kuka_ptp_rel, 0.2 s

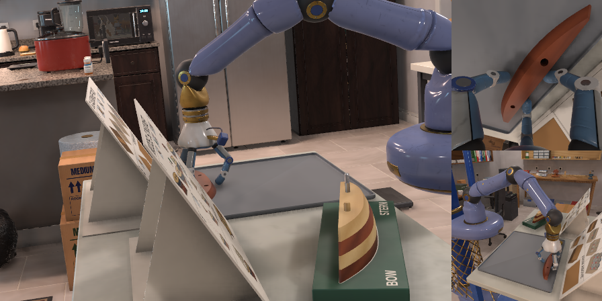R joints -5 61 -35 72 36 58 -36, 622 -134 12, 1 1 -100, 100 3 1, 60, tips 0 -39 139, 33 19 140, -33 19 140. Torso joints 532. Base. Camera 780 1428 441, -14 -97 -22, -98 16 -9

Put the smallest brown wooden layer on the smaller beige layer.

PTP_REL {A1 0.06, A2 0.15, A3 0.02, A4 -0.27, A5 -0.01, A6 0.10, A7 0.09}
GRIP(60.2)
